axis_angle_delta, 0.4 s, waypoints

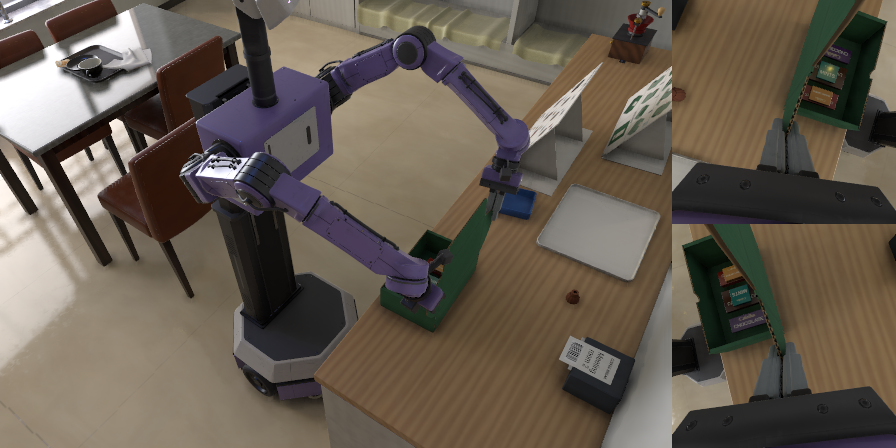R 630 -124 184, 4 45 -89, 100 -9 0, 7. L 615 219 183, 9 -44 -90, -98 -18 -1, 7. Base. Camera 950 -790 1174, -47 53 -71, 79 61 -6

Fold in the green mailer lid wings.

right position: -4.8 2.5 -0.7; rotation: 0.11 -0.21 -0.97 40.6; gripper: 0.1
left position: -4.4 -2.7 -0.7; rotation: -0.10 -0.23 0.97 40.0; gripper: 0.0
base: 0.0 0.0 0.0
